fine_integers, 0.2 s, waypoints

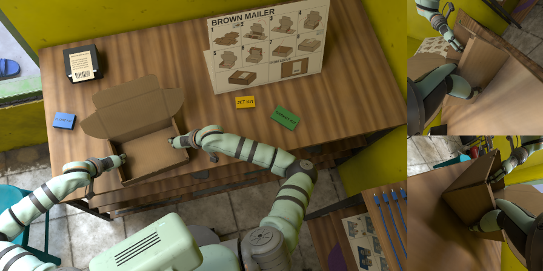R 484 -91 19, 43 0 -90, 1 100 1, 5, tips 9 35 105, 18 51 104, 3 54 104. L 446 147 25, 32 6 -95, -23 97 -2, 6, tips 13 -38 103, 17 -57 104, 4 -58 104. Base. Camera 76 -74 1296, 31 -7 -95, -19 -98 2
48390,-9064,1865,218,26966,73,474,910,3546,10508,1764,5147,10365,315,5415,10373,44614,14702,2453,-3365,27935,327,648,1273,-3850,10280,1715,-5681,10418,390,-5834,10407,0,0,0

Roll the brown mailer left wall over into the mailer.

48357,-8925,1770,226,26974,119,0,1512,4955,9967,1702,4750,10278,407,5090,10305,44653,14519,2534,-3255,27405,596,0,1720,-6117,9029,1679,-4278,9931,320,-5327,10203,-5,-2,0
